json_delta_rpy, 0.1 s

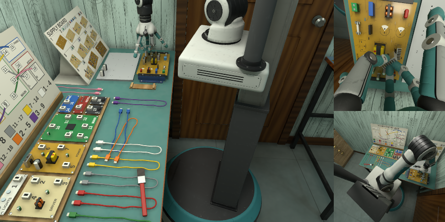R 457 -228 890, -6 5 -100, 84 -54 -8, 8, tips 0 -12 146, 100 -33 140, 6 10 146, -6 10 146, -100 -33 140. Base. Camera -31 914 1461, 24 -74 -62, -95 -32 1

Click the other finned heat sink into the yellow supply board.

{"arm": {"position": {"x": -15.2, "y": -4.3, "z": -1.6}, "rotation": {"roll": 0.1, "pitch": 0.3, "yaw": 8.5}, "grip": 0.00}}
